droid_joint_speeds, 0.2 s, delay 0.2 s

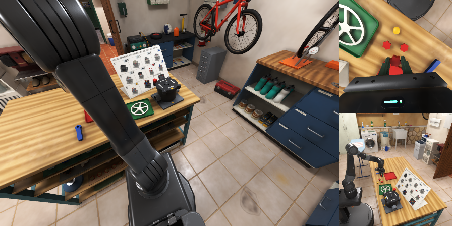R joints -30 25 94 0 61 -14, 463 154 95, 0 -1 -100, -69 72 -1, 30. Torso joints 386. Base. Camera -96 -28 586, 63 -24 -74, -36 -93 0

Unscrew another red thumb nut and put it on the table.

[-0.27, 0.32, -0.02, -0.01, -0.31, 0.76, 0.82, 0.000, 0.000, 0.000, 0.00]
